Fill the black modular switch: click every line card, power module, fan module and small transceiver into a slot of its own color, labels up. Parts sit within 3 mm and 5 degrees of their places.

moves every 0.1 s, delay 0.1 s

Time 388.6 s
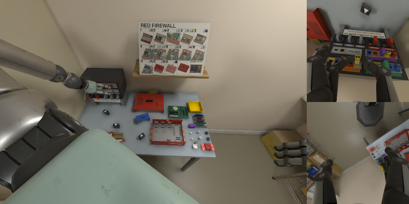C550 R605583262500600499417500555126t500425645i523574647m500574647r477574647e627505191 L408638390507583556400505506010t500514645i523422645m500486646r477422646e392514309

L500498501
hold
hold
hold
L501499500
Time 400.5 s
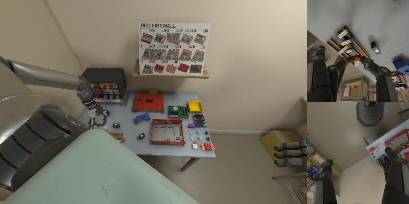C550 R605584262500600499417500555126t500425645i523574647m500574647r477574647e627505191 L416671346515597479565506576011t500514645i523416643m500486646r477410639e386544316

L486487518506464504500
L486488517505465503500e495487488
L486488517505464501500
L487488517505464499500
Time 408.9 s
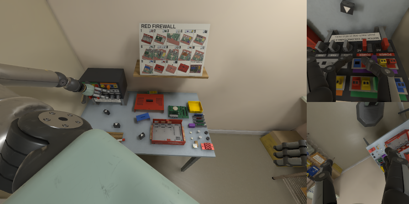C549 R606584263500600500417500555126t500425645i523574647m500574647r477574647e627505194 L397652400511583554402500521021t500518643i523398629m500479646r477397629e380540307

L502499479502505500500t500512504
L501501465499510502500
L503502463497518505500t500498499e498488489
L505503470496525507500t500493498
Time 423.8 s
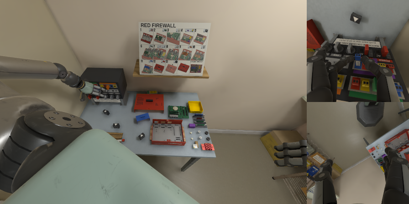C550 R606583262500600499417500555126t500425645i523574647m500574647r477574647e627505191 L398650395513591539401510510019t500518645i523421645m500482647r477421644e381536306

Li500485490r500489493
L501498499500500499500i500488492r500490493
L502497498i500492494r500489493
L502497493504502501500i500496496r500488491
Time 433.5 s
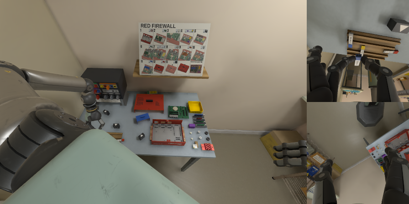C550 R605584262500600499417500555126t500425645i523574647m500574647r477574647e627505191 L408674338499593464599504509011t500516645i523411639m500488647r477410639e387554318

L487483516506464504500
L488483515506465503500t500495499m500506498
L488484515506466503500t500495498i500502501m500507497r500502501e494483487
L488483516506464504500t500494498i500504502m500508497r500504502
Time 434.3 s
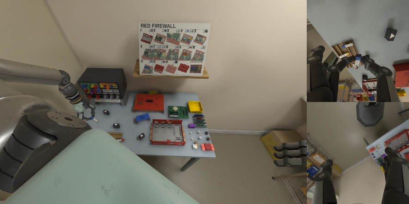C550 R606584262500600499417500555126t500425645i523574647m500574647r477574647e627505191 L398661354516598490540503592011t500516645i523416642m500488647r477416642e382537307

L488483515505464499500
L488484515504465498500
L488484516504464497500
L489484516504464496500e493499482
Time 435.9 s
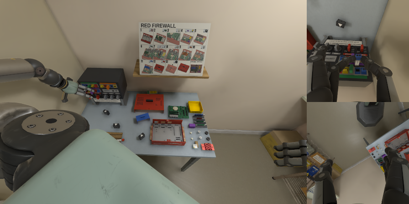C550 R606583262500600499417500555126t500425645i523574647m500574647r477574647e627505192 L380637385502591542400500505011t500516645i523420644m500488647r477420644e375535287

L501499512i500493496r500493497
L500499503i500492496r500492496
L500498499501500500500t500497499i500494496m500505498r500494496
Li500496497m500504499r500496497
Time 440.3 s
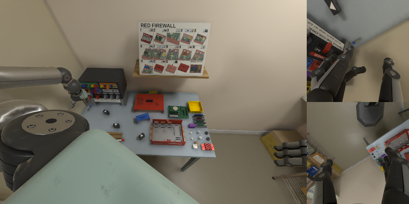C550 R605583262500600499417500555126t500425645i523574647m500574647r477574647e627505191 L376656381467589530432499427120t500578644i523481657m500441646r477516632e378544302

L472539491501471501500r500503494
L471539492501472501500r500503494
L476536498501478501500t500501500r500502494
L483533507501485501500r500502494
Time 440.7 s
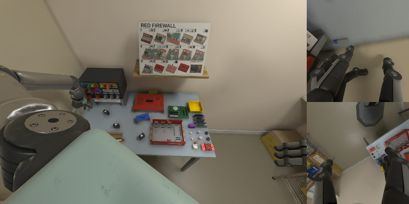C550 R606583262500600499417500555126t500425645i523574647m500574647r477574647e627505191 L363674378456589514468499405118t500577645i523481657m500441646r477520624e384554314

L491527513501491501500r500502494
L498519515r500502494
L501512512t500499500r500501494
L500504505r500501494
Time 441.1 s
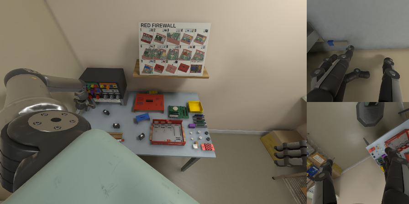C550 R606583262500600499417500555126t500425645i523574647m500574647r477574647e627505191 L360686383454588509479500402119t500578645i523481657m500441646r477522617e393566324

L500500500r500501494
Lr500501494
Lt500501500r500500494
Lr500500494
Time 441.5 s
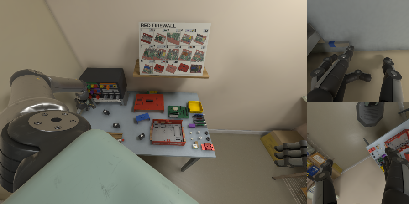C550 R605583262500600499417500555126t500425645i523574647m500574647r477574647e627505191 L360686384454588510479500402118t500577645i523481657m500441646r477523610e395567326

Lr500500494
Lt500499500r500499494
Lr500499494
Lr500499494
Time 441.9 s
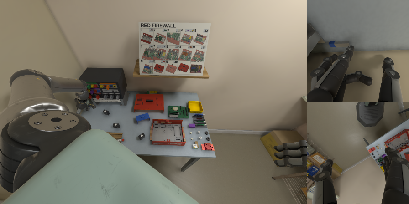C550 R605583262500600499417500555126t500425645i523574647m500574647r477574647e627505191 L360686384454588510479500402119t500577645i523481657m500441646r477522602e395567325

Lt500500499
hold
Lt500501500
hold
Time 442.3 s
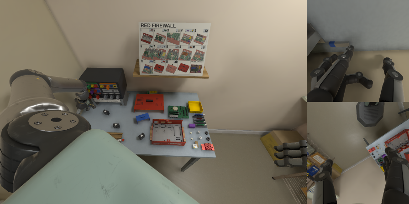C550 R605583262500600499417500555126t500425645i523574647m500574647r477574647e627505191 L360686384454588510479500402118t500576644i523481657m500441646r477522597e395567326

hold
hold
hold
Li500492501
hold
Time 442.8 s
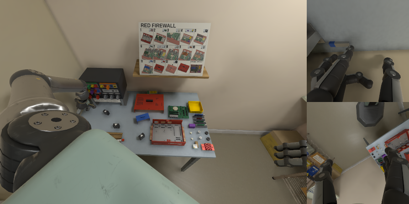C550 R605583262500600499417500555126t500425645i523574647m500574647r477574647e627505191 L360686384454588510479500402119t500578645i523481657m500441646r477522597e395567326

hold
Li500505499
Li500508499
Li500509499
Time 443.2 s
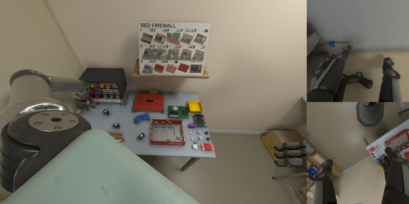C550 R605583262500600499417500555126t500425645i523574647m500574647r477574647e627505191 L360686384454588510479500402119t500577645i523478657m500441646r477522597e395567326

Li500508498
hold
Li500505498
Li500506498
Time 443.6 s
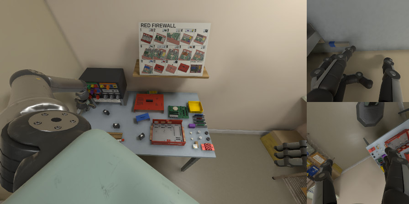C550 R605583262500600499417500555126t500425645i523574647m500574647r477574647e627505191 L360686384454588510479500402119t500577645i523487655m500441646r477522597e395567326

Li500507497
Li500507497
Li500492500
Li500492500
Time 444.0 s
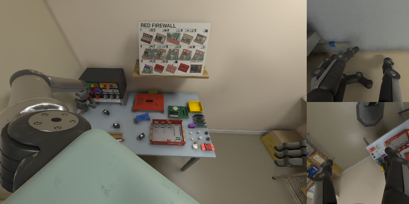C550 R605583262500600499417500555126t500425645i523574647m500574647r477574647e627505191 L360686384454588510479500402119t500577645i523495652m500441646r477522597e395567326

Li500492500
Li500492499
Li500492499
Li500492499
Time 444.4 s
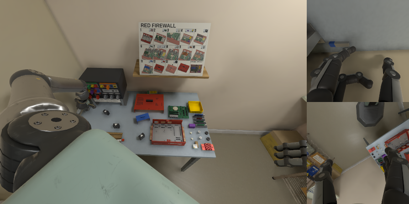C550 R605583262500600499417500555126t500425645i523574647m500574647r477574647e627505191 L360686384454588510479500402119t500577645i523483652m500441646r477522597e395567326

Li500492499
Li500492498
Li500492498
Li500492498
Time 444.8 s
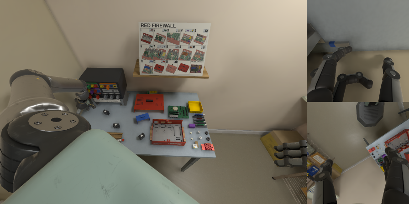C550 R605583262500600499417500555126t500425645i523574647m500574647r477574647e627505191 L360686384454588510479500402119t500577645i523476650m500441646r477522597e395567326

Li500492497
Li500492498
Li500490498
Li500509499
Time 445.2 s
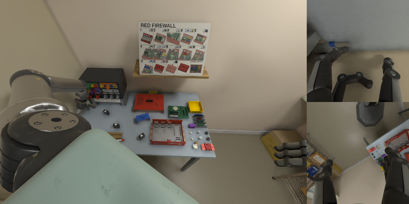C550 R605583262500600499417500555126t500425645i523574647m500574647r477574647e627505191 L360686384454588510479500402119t500577645i523467648m500441646r477522597e395567326

Li500514499
Li500518496
Li500518495
Li500517494
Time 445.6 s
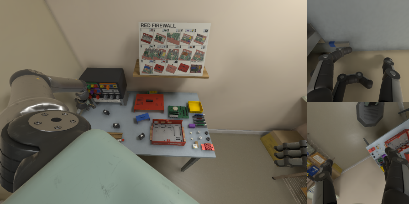C550 R605583262500600499417500555126t500425645i523574647m500574647r477574647e627505191 L360686384454588510479500402119t500577645i523479645m500441646r477522597e395567326

Li500516493
Li500516492
Li500515491
Li500514490
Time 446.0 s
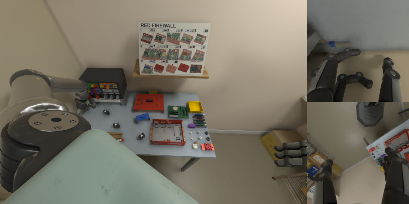C550 R605583262500600499417500555126t500425645i523574647m500574647r477574647e627505191 L360686384454588510479500402119t500577645i523499637m500441646r477522597e395567326

Li500514490
Li500513489
Li500512488
Li500509489
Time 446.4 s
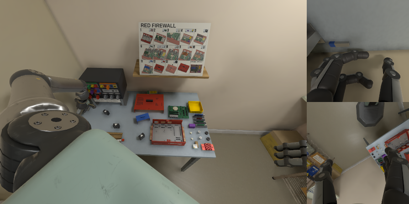C550 R605583262500600499417500555126t500425645i523574647m500574647r477574647e627505191 L360686384454588510479500402119t500577645i523515625m500441646r477522597e395567326

L500500498i500505491
L502506498i500503493
L503511498i500501494
L503512499i500501494
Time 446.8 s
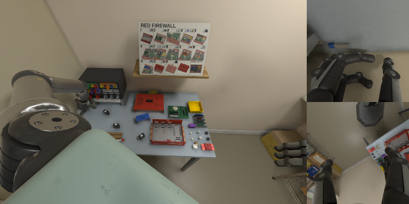C550 R606583262500600499417500555126t500425645i523574647m500574647r477574647e627505191 L361689384454588510479500402119t500577645i523522613m500441646r477522597e396569327

L501510499i500501494
L501510499i500500494
L500509499i500500494
Li500500494
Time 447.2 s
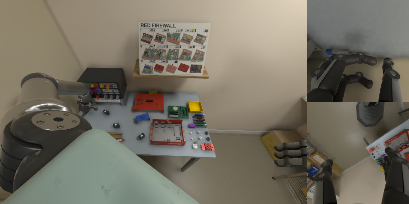C550 R605583262500600499417500555126t500425645i523574647m500574647r477574647e627505191 L361694384454588510479500402119t500577645i523523606m500441646r477522597e398572327

Li500499494
L500500499i500499494m500500501
Lt500499500
L501500498m500501502
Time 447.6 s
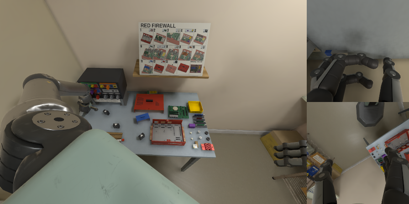C550 R605583262500600499417500555126t500425645i523574647m500574647r477574647e627505191 L361694384454588510479501402118t500577645i523522599m500441646r477522597e398573328

L503501494
L506502490
L509502486m500504500
L510502483m500507500
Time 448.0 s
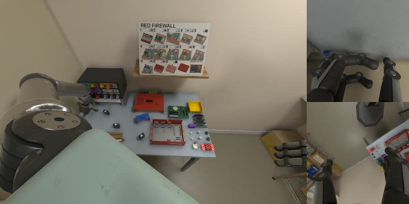C550 R605583262500600499417500555126t500425645i523574647m500574647r477574647e627505191 L362694382454588511479501402121t500576645i523522598m500437647r477522597e397572327

L508501483m500506500
L509499483m500504499
L509498483m500499499
L509498484m500497500
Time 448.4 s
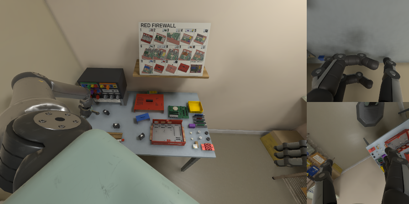C550 R605583262500600499417500555126t500425645i523574647m500574647r477574647e627505191 L367695374454588510479500402114t500576645i523522598m500445647r477522597e394569324

L509499484
L508499484
L509499484
L509499484
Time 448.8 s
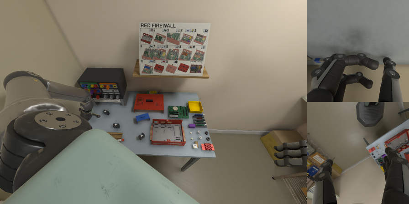C550 R605583262500600499417500555126t500425645i523574647m500574647r477574647e627505191 L370695369454588510479500402117t500576645i523522598m500441647r477522597e392567323

L508499484
L508498485
L506490490
L503480494
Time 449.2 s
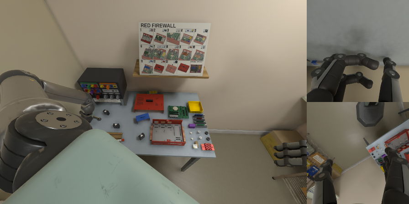C550 R605583262500600499417500555126t500425645i523574647m500574647r477574647e627505191 L374695363454588510479500402117t500576645i523522598m500441647r477522597e390565322

L501472491
L500469485
L499471481
Re500500502 L500478482e489485484
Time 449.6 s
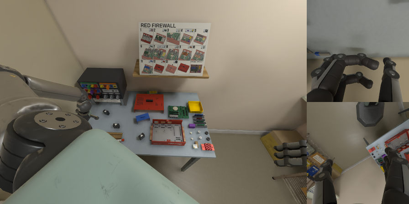C550 R605583262500600499417500555126t500425645i523574647m500574647r477574647e627505191 L374683359454588510479500402117t500576645i523522598m500441647r477522597e386557316

L500489488
hold
hold
hold
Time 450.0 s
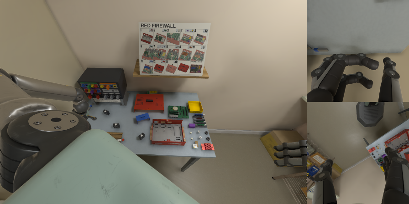C550 R606583262500600499417500555126t500425645i523574647m500574647r477574647e627505192 L374679355454588510479500402117t500576645i523522598m500441647r477522597e383553312

Li500500501r500500501
L500498498i500495517m500497500r500495517
Li500458548m500493500r500458548
Li500404545m500488500r500404545
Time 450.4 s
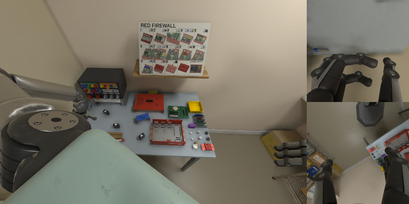C550 R605583262500600499417500555126t500425645i523574647m500574647r477574647e627505191 L374679355454588510479500402119t500576645i523520607m500440647r477520607e383553312

Li500384514m500488500r500384514
Lr500411488
hold
Li500485489m500499500r500485490
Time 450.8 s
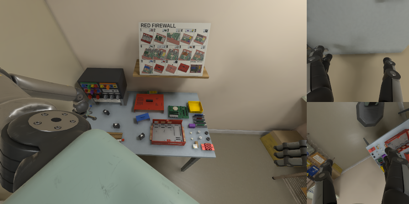C550 R606583262500600499417500555126t500425645i523574647m500574647r477574647e627505191 L374679355454588510479500402126t500576645i523408637m500426647r477407637e383553312

Li500493494r500494495
Li500506505m500500499r500506504
Li500517512r500512509
Lm500501499r500508506
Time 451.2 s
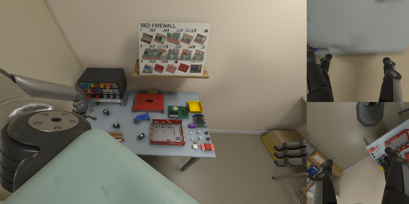C550 R605583262500600499417500555126t500425645i523574647m500574647r477574647e627505191 L374679355454588510479500402126t500576645i523402633m500426647r477404635e383553312

Li500518510m500503500r500506504
Li500519509m500505500r500518510
Li500519508m500505501r500518509
Li500519507m500506500r500519508
